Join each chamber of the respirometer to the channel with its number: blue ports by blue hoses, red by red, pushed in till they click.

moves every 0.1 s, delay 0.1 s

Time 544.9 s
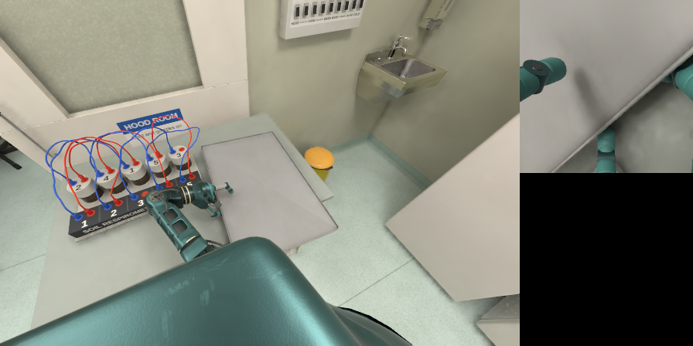C552 R463668350546582533426556463082t500453652i541524654m453527654e471629278 E566552

R502501500498500502500
R502500499499500502500i507504500
R501500499499500502500
R501500500499500502500
R501499500499500502500i505503499
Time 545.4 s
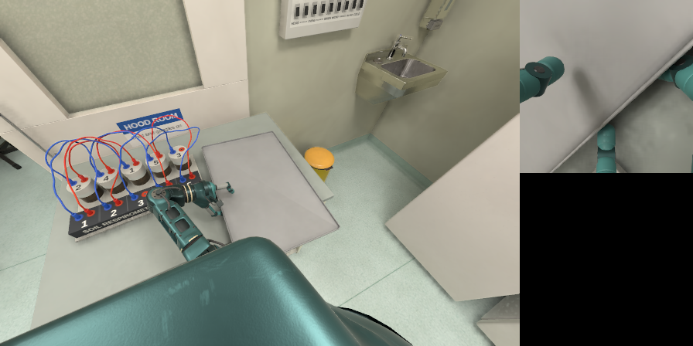C552 R464668350542585531424552462081t500452652i542524654m458524653e472629278 E566552

hold
hold
Ri502501499
Ri501501499
R500500499499500501500i500500499
R500500499499502502500i499499499
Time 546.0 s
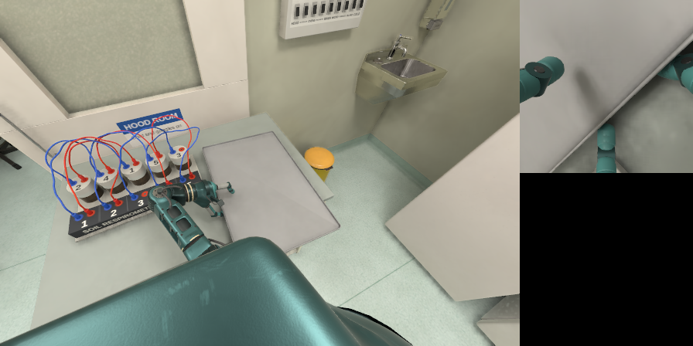C552 R464668350541586531423551461083t500452652i546526653m458524653e472629278 E566552

R499500499498505504500i498499500
R499500499498506505500i498499500
R499500499498506506500i497498500
R499500499498507506500
R499500499497507506500
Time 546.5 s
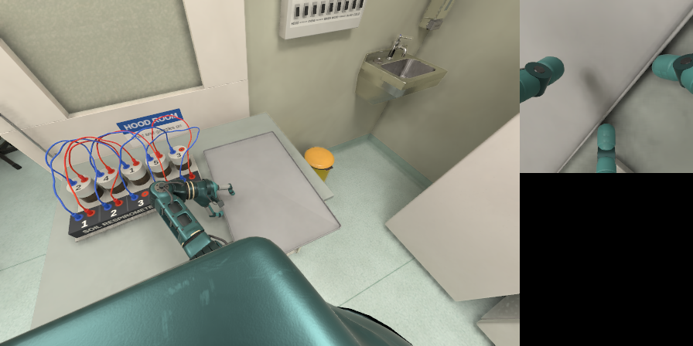C552 R463668349536590524415542468082t500452652i543525652m458524653e472627281 E566552

R499501498497507506500
R499501498498507506500
R499501499498506505500
R500501499498505504500
R500500499499503503500
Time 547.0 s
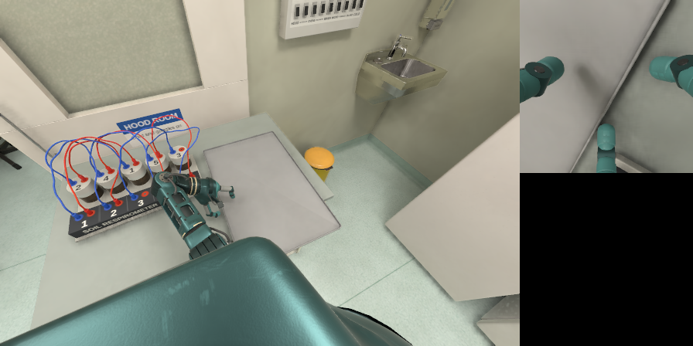C552 R462669348529594517409533476081t500452652i542524652m458524653e472625284 E566552

hold
R500500500
hold
R500499500500499500500
R499493498502496500500
R501487496503492500500
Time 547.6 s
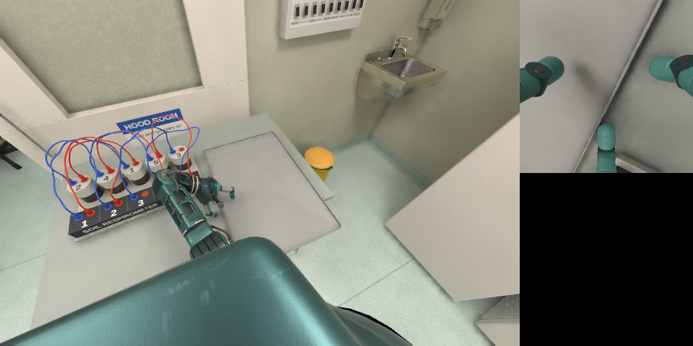C552 R462669348527595515407530478081t500452652i542524652m458524653e472625285 E566552

R510485495501487501500
R522486495498484502500
R536491497495484504500
R545496499492485505500
R549498500490485505500
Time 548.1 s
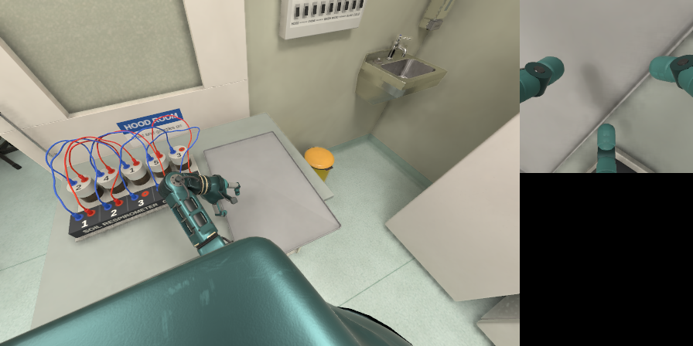C552 R471663347519596520414526457081t500452652i542524652m458524653e482635278 E566552

R549499500490484505500
R549499499491484505500
R547499499492484505500
R545500500493485505500
R540502500494487504500
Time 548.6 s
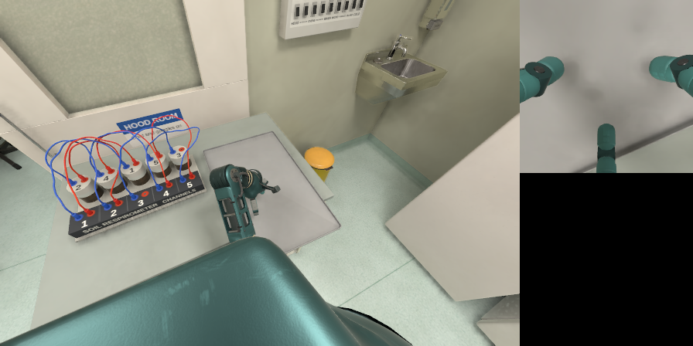C552 R497662346505600506429508430081t500452652i542524652m458524653e499641277 E566552

R529506501496491502500
R518510502498495501500
R510514503
R508516503
R507516503
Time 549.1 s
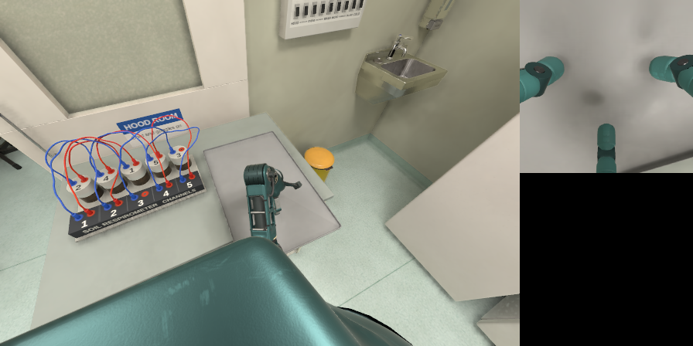C552 R510666346500600500440500420081t500452652i542524652m458524653e507642276 E566552

R506513503
R504508502
hold
hold
R500502500
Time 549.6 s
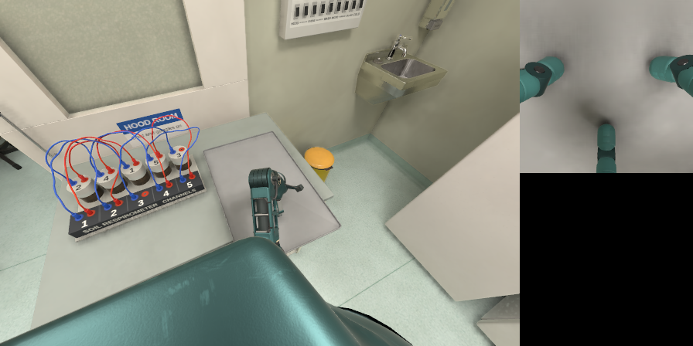C552 R513671348500600500440500420081t500452652i542524652m458525652e508643275 E566552

R500504499
R500506499
hold
R500506500i499499501m501499500
R498506504
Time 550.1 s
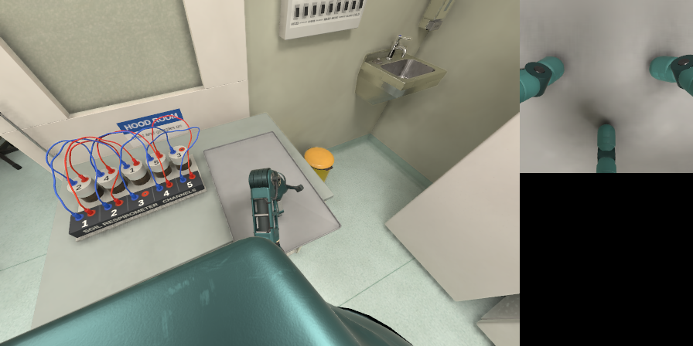C552 R513672348500600500440500420081t500452652i542525652m457525652e508643275 E566552

R495506510
R493506514i498499501m501499501
R492505516500501500500i494497501
R491505517i491495501
R491505517t500504500i494497500m502499500
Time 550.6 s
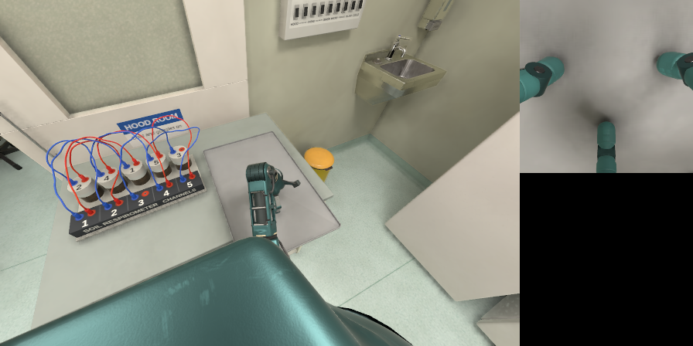C551 R510672354500600498440499420082t500452652i548528653m462522652e507640281 E566552

R491506516t500509499i489493499m508496499
R491506516t500512499i484491498m511493498
R491505516t500507499i485492498m506496499
R491505516t500500501i490494499m499500500
R491505516t500495501i495497500m494503501
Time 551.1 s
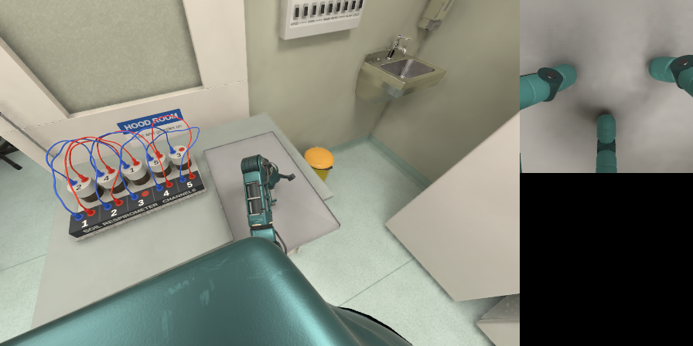C552 R507672360501600498439499421061t500463651i541524651m471517650e505636285 E566552

R491505516t500493502i498499501m493504502
R491505516t500492502i499499501m493504502
R491506516i498499501m494504502
R491507516t500494500m494504501
R491507516i496498500
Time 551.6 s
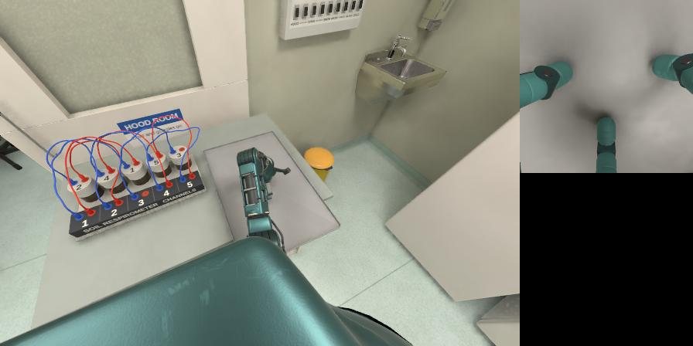C551 R504672368501600499439500421072t500459652i546526652m467519651e503632292 E566552

R490507517t500496500m494503501
R490506517i494496500
R490506517t500498501
R491506516m495503501
R491506516
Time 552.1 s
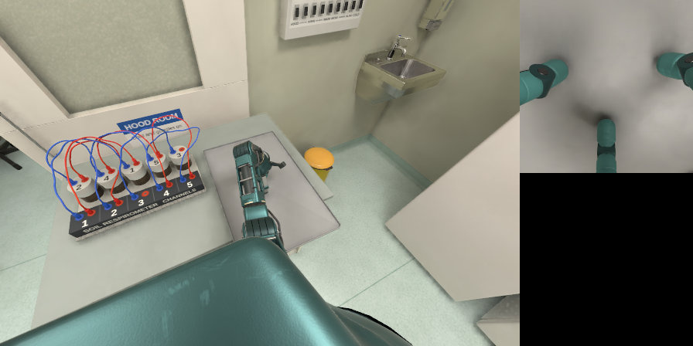C551 R500672375501600499439500420077t500455652i548527652m465520651e501626298 E566552

R491507516
R491507515
R491507514m496502501
R493507510
hold
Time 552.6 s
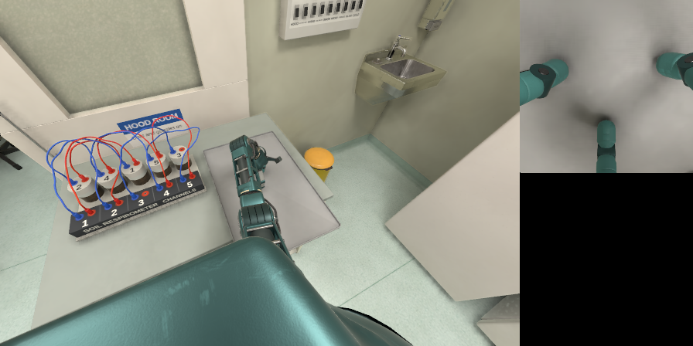C551 R497672382501600499439500421078t500455652i547527652m464521651e499619304 E566552

Ri495497500
hold
R498506501
R502500493
R507494482
R514490468t500499500
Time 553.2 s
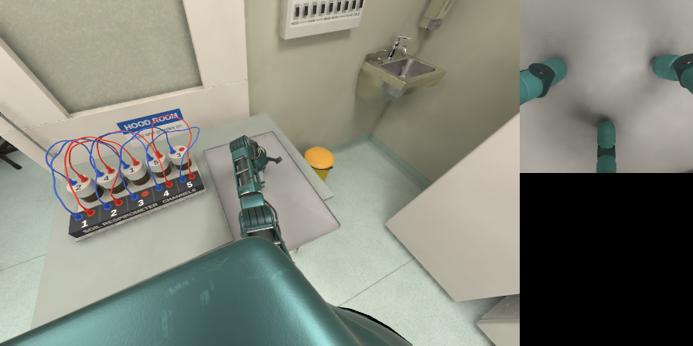C552 R498671379500600499439500420078t500454652i544525652m461523652e499620302 E566552

R519489457t500498500m498501500
R522493451
R522497451499500500500
R521499452498500499500
R522499453
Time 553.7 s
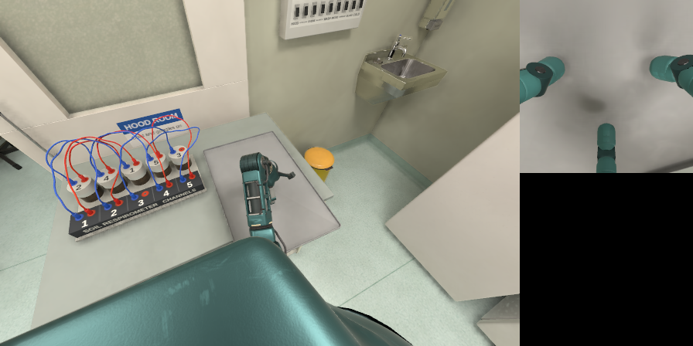C552 R508667356500600500439500420080t500452652i543525652m459524652e505637285 E566552

R522498452
R522498451498500500500
R522498451
R522498452498500499500
R521499452
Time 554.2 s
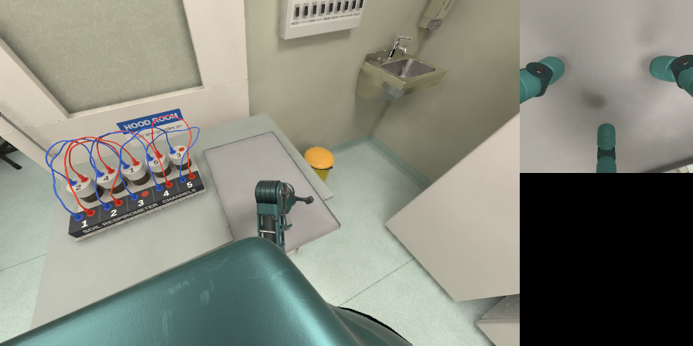C552 R519666330501600499439499420080t500452652i543525652m459524652e510647265 E566552

R521499452498499500500
R522499452497500500500
R522499453497500499500
R521502456495501499500
R519505461492501499500
